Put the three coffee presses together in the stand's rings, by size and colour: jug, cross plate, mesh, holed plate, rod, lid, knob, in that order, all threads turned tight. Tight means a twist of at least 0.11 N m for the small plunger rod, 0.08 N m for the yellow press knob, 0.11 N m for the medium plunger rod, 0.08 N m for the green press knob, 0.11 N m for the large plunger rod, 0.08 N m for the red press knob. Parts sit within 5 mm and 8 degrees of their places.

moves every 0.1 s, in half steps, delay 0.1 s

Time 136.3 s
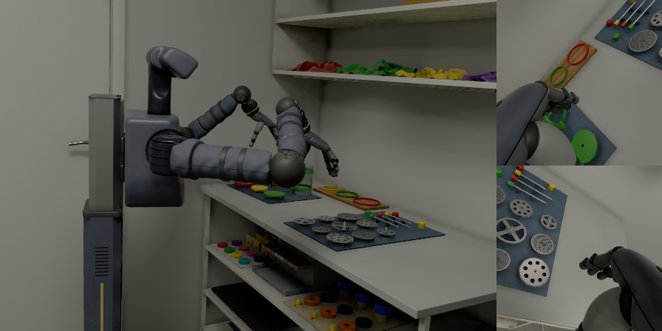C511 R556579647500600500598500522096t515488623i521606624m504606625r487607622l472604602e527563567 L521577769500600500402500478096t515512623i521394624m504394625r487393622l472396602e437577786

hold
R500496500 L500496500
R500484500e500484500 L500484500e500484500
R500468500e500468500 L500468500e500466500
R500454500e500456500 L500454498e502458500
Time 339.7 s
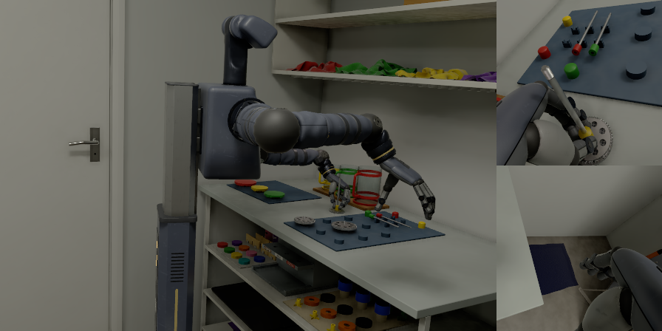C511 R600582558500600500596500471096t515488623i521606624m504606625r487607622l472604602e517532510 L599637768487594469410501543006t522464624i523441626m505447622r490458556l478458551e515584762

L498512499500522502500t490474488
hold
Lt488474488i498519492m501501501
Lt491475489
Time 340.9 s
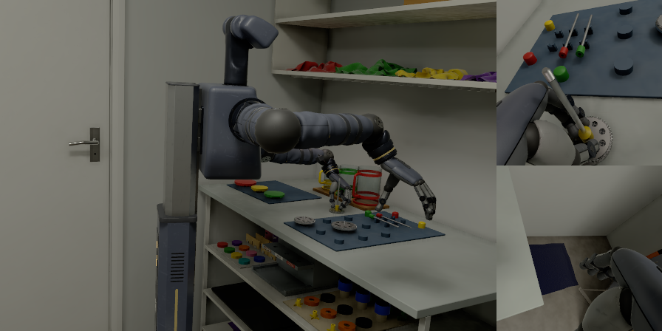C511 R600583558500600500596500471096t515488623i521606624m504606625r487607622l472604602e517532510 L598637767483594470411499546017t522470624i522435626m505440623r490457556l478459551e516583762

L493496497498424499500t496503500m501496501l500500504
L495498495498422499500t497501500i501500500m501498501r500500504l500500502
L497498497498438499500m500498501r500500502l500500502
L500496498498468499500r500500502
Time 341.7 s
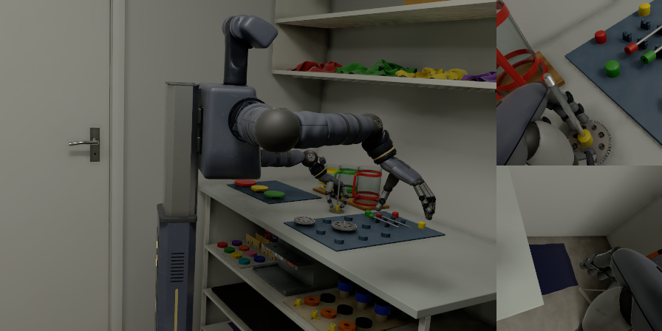C511 R600583558500600500596500471096t515488623i521606624m504606625r487607622l472604602e517532510 L598635767508594466403500477030t515476624i523431625m506431625r490459565l478460558e491590766

Lt500497500i500503500m500504500l501501501
Lt500495500i500505500m500505500
Li500505500m500505500
Lt500496500i500505500m500505500
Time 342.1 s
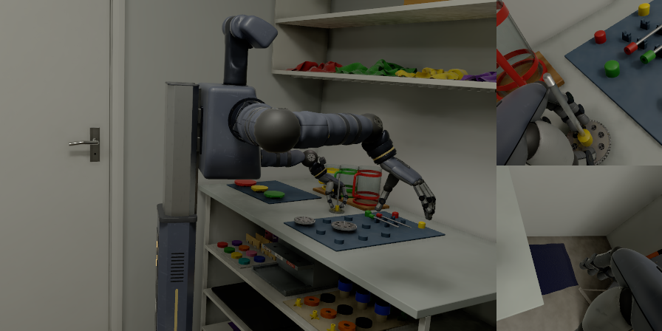C511 R600583558500600500596500471096t515488623i521606624m504606625r487607622l472604602e517532510 L598635767508594466403500477025t515474624i523433625m506434625r490460566l479461560e491590766

Lt500496500i500505500m500505500
Lt500496500i500505500m500505500
Lt500496500i500505500m500505500
Lt500496500i500505500m500505500
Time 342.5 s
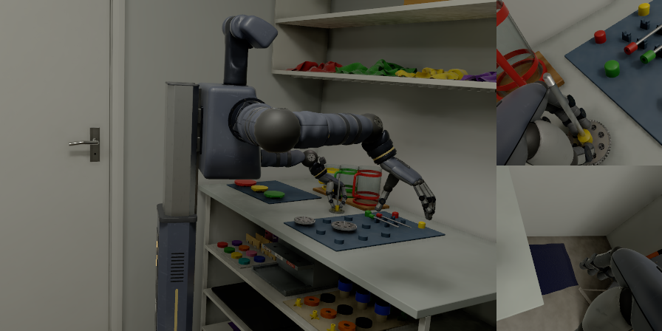C511 R600583558500600500596500471096t515488623i521606624m504606625r487607622l472604602e517532510 L598635767508594466403500477014t515469624i524439626m506440626r490460566l479461560e491590766

Lt500496499i500503499m500503499
Lt502482493i498508496m500508495r500500498l500499498
L500502500t503470487i497514494m499513492r500500497l501500497
L500510500t504467484i497516493m499515491
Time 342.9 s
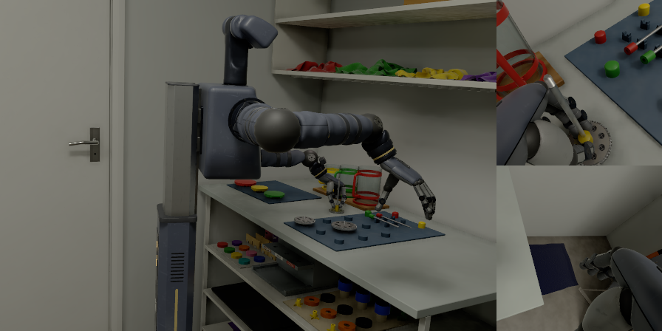C511 R600583558500600500596500471096t515488623i521606624m504606625r487607622l472604602e517532510 L598635767508594466403500478010t515467624i524442625m506442625r490460566l479461559e491590766

L502518500500502500500r500500497l501500497
L502518500500522502500t504467484i497515493m500516492r500500497
L502518500500544502500i497514494l500500498
L504518499500556502500t502467484i497515494r500500497l500500498
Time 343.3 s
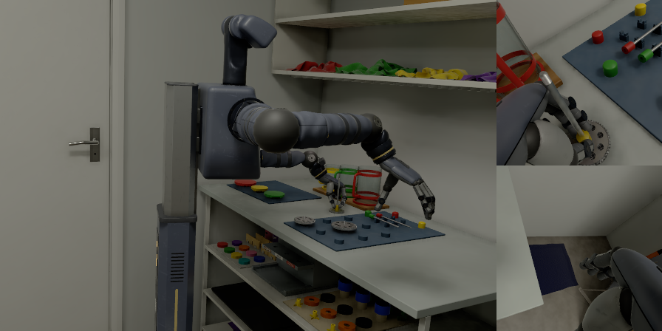C511 R600582558500600500596500471096t515488623i521606624m504606625r487607622l472604602e517532510 L598636767507594466401501484007t517465624i523444624m505443624r490460562l479461556e493590765

L503516497500560502500
L501516496501560504500t497466484m499513495r500499497l500499498
L501516496499560504500
L501516496499560502500t494467484m500510496l500499498
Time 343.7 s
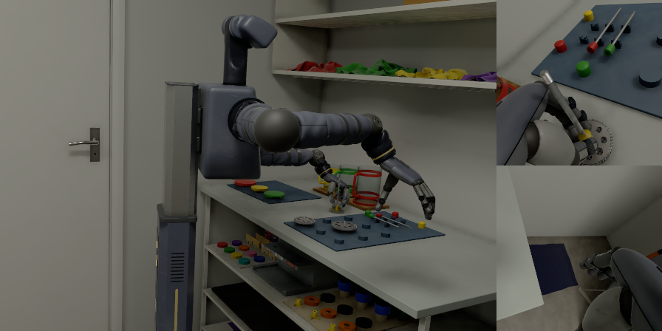C511 R600583558500600500596500471096t515488623i521606624m504606625r487607622l472604602e517532510 L599636767493594467403501525007t522466624i523443625m505446623r490460559l479460553e506587764

L501516496500556502500t494469485i497514494r499499499
L499514496500538502500t493470485m501507497r499499499l500499499
Lt491470486i498514494m501506498l500499499
hold
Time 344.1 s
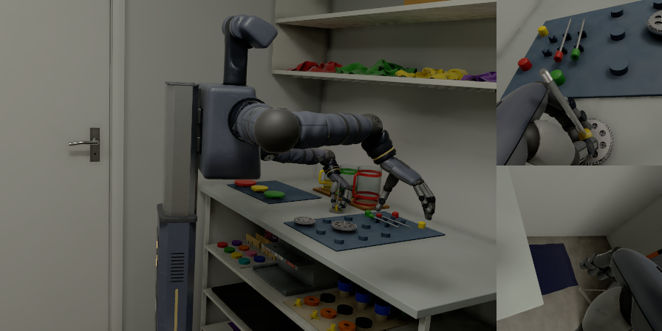C511 R600583558500600500596500471096t515488623i521606624m504606625r487607622l472604602e517532510 L599637767481594472419501559006t522466624i523443625m505447622r490459557l478459552e523580760

Lt490471486m501505499r500499499
L497512497t496474489i497512495m500505499
L497510497t496488496i498505498m500503499
L497506497t501500500i499500500m499500500r500501501
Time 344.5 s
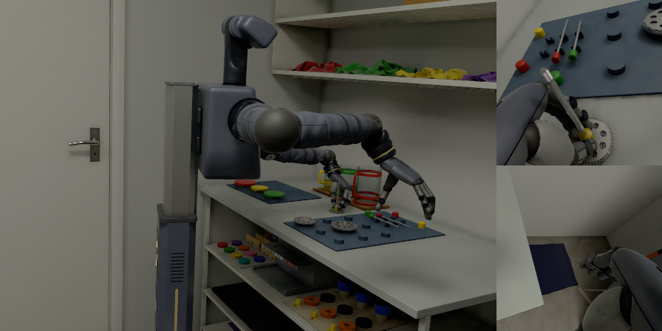C511 R600582558500600500596500471096t515488623i521606624m504606625r487607622l472604602e517532510 L599637767481594473420501560006t520466624i525443625m506446623r490458556l478458551e523580760

L498504499t501502500i500499500m500499500
L498500499t501503500i500498500m500497500
L498498499t501503500i500496500m500496500
L498496500t498507500i499491500m500490501r500500502l500501501
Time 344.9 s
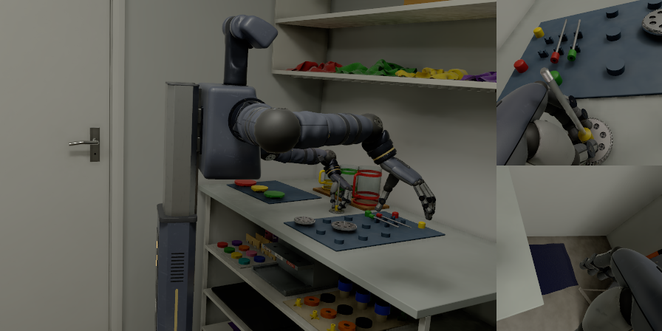C511 R600583558500600500596500471096t515488623i521606624m504606625r487607622l472604602e517532510 L599637767480594473420501560011t521468624i525441625m505445623r490459557l478458551e523580760

L499494502499498502500t496506500m501491502r500501504l501502505
L500490502495496505500t495504500i499495500m501492502l500501504
L500480502488488509500r500500506l500501503
L499470504482476510500t498500500m500498501l500500502
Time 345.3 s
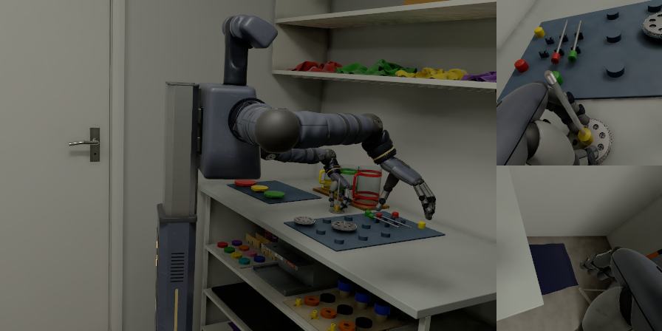C511 R600582558500600500596500471096t515488623i521606624m504606625r487607622l472604602e517532510 L598635767479593471419500559026t518475624i524433625m506435624r490460560l479460555e523579760

L497460507476460512500r500500504
L496456507470442513500l501500502
L492452508465424510500
L489450507463412507500t499500500r500500501l500500502
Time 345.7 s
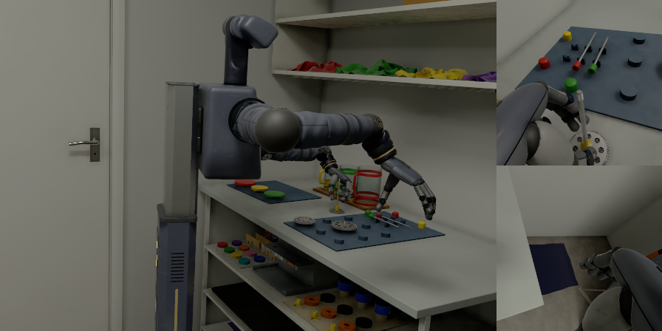C511 R600583558500600500596500471096t515488623i521606624m504606625r487607622l472604602e517532510 L598627767483584449405501533027t516475624i524432625m506433625r490460565l478460557e517581763

L486452503463406501500e355534520
L486456501466406494500
L487462497471416490500l501500501
L488468495479428489500
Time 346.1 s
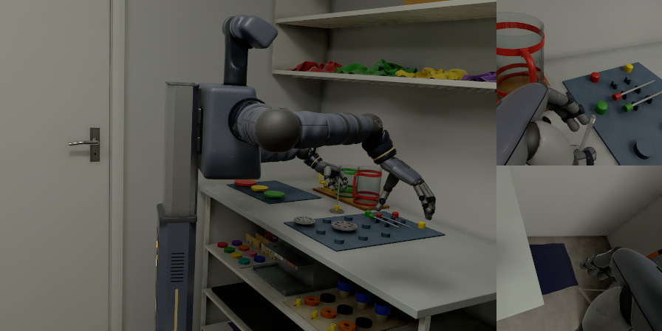C511 R600582558500600500596500471096t515488623i521606624m504606625r487607622l472604602e517532510 L597616768526568431406500465027t515475624i524432625m506433625r490460566l478460559e487588767

L492476494485446489500
L499486496490474494500l500501501
hold
hold
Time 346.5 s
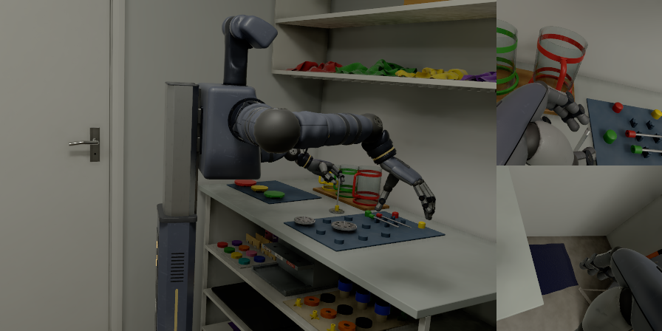C511 R600582558500600500596500471096t515488623i521606624m504606625r487607622l472604602e517532510 L597610767556558440427500432027t515475624i524432625m506433625r490460566l479461559e473589766

L500502500500500500500
hold
hold
L500500498
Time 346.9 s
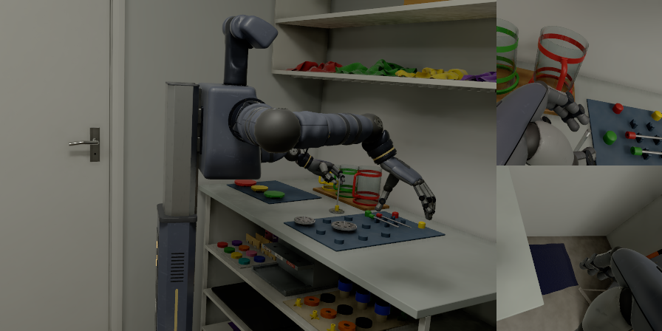C511 R600582558500600500596500471096t515488623i521606624m504606625r487607622l472604602e517532510 L597611767556557440427500432027t515475624i524432625m506433625r490460566l479461560e473589766

L501500498
hold
hold
hold
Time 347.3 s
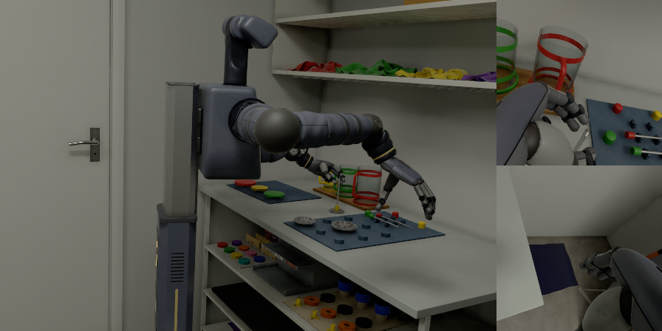C511 R600583558500600500596500471096t515488623i521606624m504606625r487607622l472604602e517532510 L597611767556557440427500432027t515475624i524432625m506433625r490460566l479461560e473589766

Lt500495500i500505500m500505500
hold
Li500505500m500505500
Lt500496500i500505500m500505500
Lt500497500i500505500m500505500
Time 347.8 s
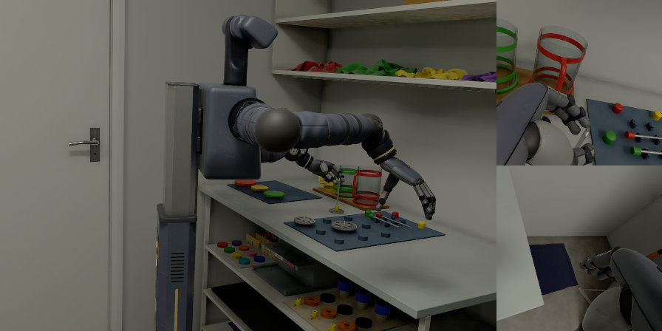C511 R600583558500600500596500471096t515488623i521606624m504606625r487607622l472604602e517532510 L597611767556557440427500432017t515470624i524438625m506438625r490460566l479461560e473589766

Lt500496500i500505500m500505500
Lt500496500i500505500m500505500
Lt500496500i500505500m500505500
Lt500496500i500505500m500505500
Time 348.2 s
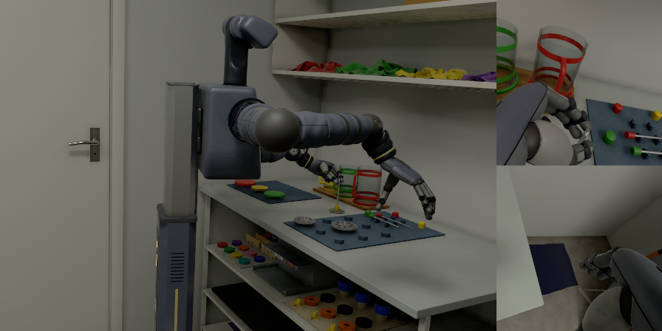C511 R600583558500600500596500471096t515488623i521606624m504606625r487607622l472604602e517532510 L597611767556557440427500432007t515466624i524444626m506444626r490460566l479461560e473589766

Lt500496500i500505500m500505500
Lt500499500i500503500m500501499
Lt500496498i499502499m500502498r500500499l500500499
Lt501491497i498503498m500504497r500500497l501500497
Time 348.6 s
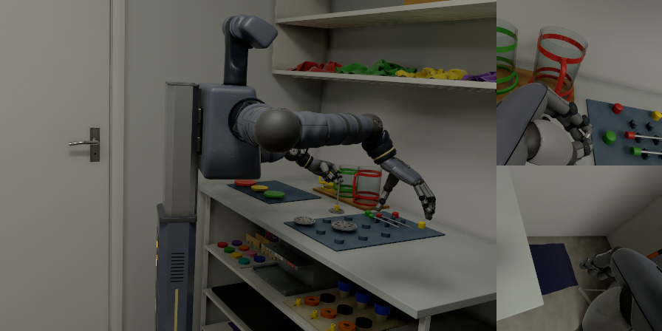C511 R600583558500600500596500471096t515488623i521606624m504606625r487607622l472604602e517532510 L597610767556557440427500432002t515464625i524447626m506447626r490460566l479461560e473589766

hold
Li499504499r500500497l501499497
Lr500500497l501499497
Li499505498r500500497
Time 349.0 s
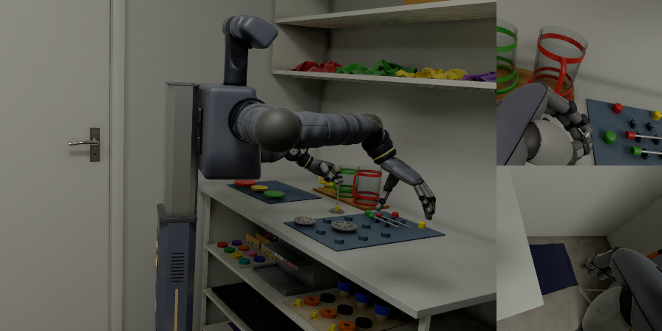C511 R600583558500600500596500471096t515488623i521606624m504606625r487607622l472604602e517532510 L597611767556557440427500432000t515462624i524447626m506447625r490460563l479461556e473589766

Lr500500497l500500498
Li499504498r500500497l500500498
hold
Lr500499497l500499498
L500486500
L500464502500498500500
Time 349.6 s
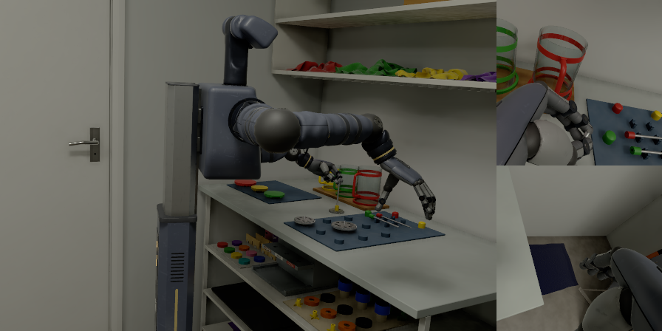C511 R600583558500600500596500471096t515488623i521606624m504606625r487607622l472604602e517532510 L597611767556557440427500432000t515463624i524448625m506447625r490460558l479460553e473589766

L499446515500494498500
L500442535497488497500t500494498i499503499m500502500r499499499l500499499
L500444551495482497500t501493498
L500446560497480495500i499504498m500502499r500498499
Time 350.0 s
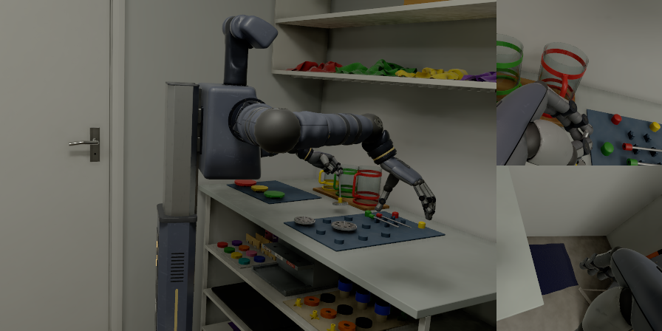C511 R600583558500600500596500471096t515488623i521606624m504606625r487607622l472604602e517532510 L597601770559556442430500428000t515462624i524448625m506448625r490459557l479459552e473587768

L502448559497478495500t501492498
L502450559497478495500
L502450559497478495500
L502448559497478495500
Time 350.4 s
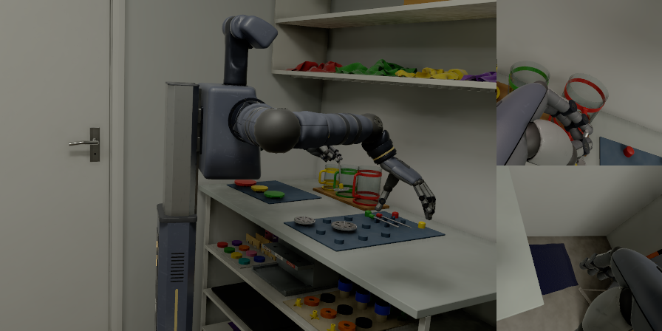C511 R600583558500600500596500471096t515488623i521606624m504606625r487607622l472604602e517532510 L598589784570552451442501418000t515462624i524447625m507448625r490457556l478458551e473585769

L500448560497478497500
L500448560497478495500
L502452559497478495500
L502456561497478495500
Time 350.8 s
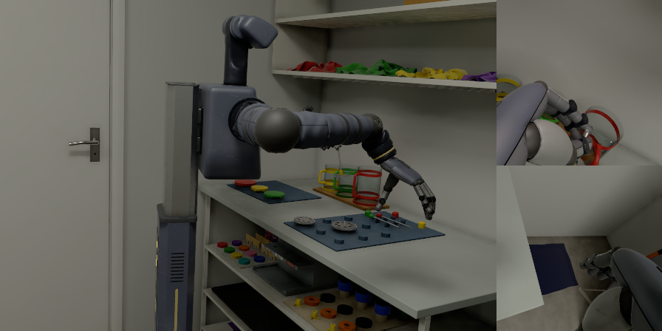C511 R600583558500600500596500471096t515488623i521606624m504606625r487607622l472604602e517532510 L598578797579549462457500410000t515462624i524447625m507448625r490457556l478458551e477583771

L502464567499476494500
L503478571498474492500
L503492573498472492500
L504500575500472492500
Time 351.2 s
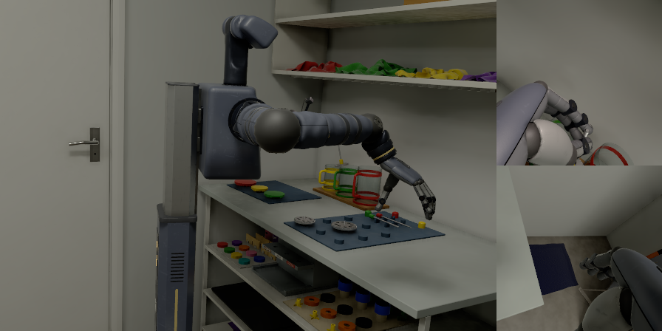C511 R600583558500600500596500471096t515488623i521606624m504606625r487607622l472604602e517532510 L598570813587544476473500404000t515462624i524447625m507448625r490457556l478458551e482582772

L504504575500472492500
L504504575500470492500
L504504575500470492500
L504502575500470492500e547502491
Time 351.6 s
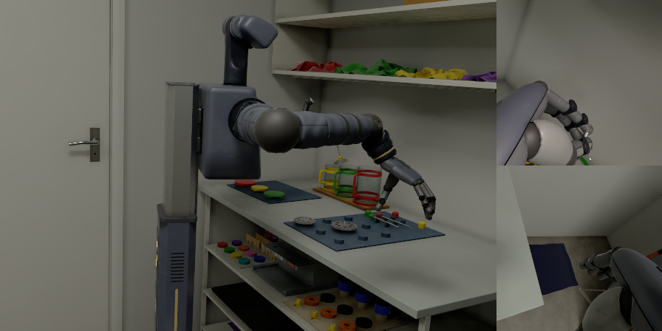C511 R600582558500600500596500471096t515488623i521606624m504606625r487607622l472604602e517532510 L599570830592539495494501400000t515462624i524447625m507448625r490457556l478458551e490585770

L504502575500472492500
L504502575500472492500
L504510561501476494500
L504522536501484496500
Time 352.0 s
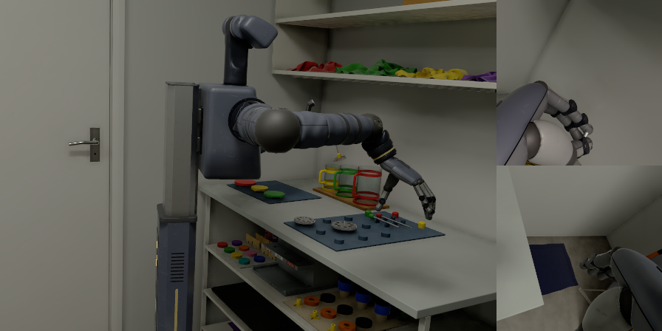C511 R600582558500600500596500471096t515488623i521606624m504606625r487607622l472604602e517532510 L599571848593533514515500401000t515462624i524447625m507448625r490457556l478458551e500584768

L502524516
hold
L498500500500498500500
hold
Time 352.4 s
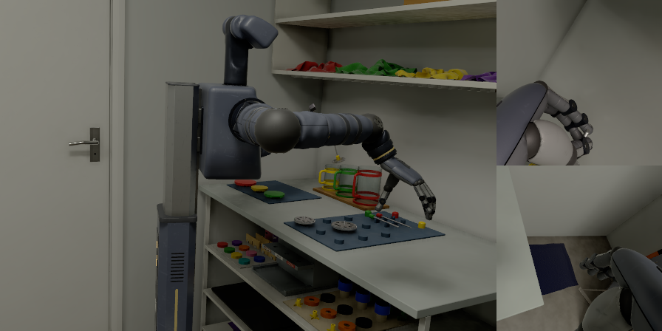C511 R600583558500600500596500471096t515488623i521606624m504606625r487607622l472604602e517532510 L600575853593531521522500402000t515462624i524447625m507448625r490457556l478458551e505585766

hold
L489500498
L477500497
L477502497
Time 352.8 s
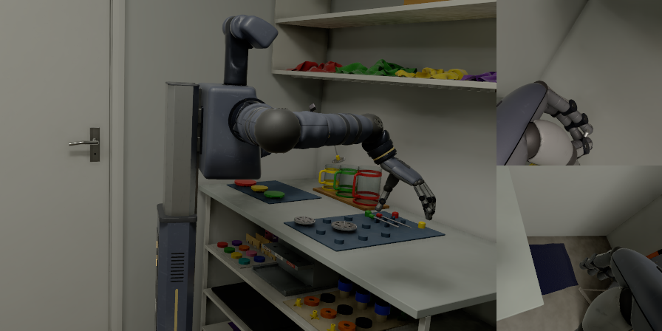C511 R600583558500600500596500471096t515488623i521606624m504606625r487607622l472604602e517532510 L599575853592532522523500403000t515462624i524447625m507448625r490457556l478458551e504585766

L483508498
L492514500
L498516500
L498516499
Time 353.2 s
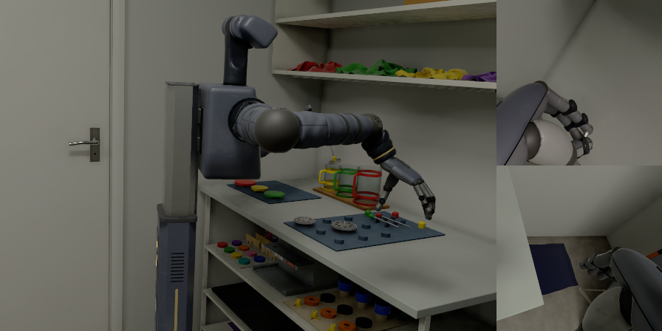C511 R600582558500600500596500471096t515488623i521606624m504606625r487607622l472604602e517532510 L595577852592532522523500403000t515462624i524447625m507448625r490457556l478458551e501587766

L496514499
L491506498
L487502497t502492497i499504499m499502500
L485500497
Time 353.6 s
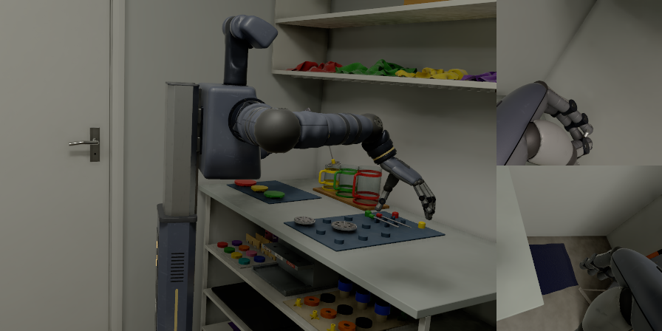C511 R600583558500600500596500471096t515488623i521606624m504606625r487607622l472604602e517532510 L594580852592532522523500403000t515462624i524447625m507448625r490457556l478458551e500589765

L487500499e482500504
L491504498
L494508499
L496512499
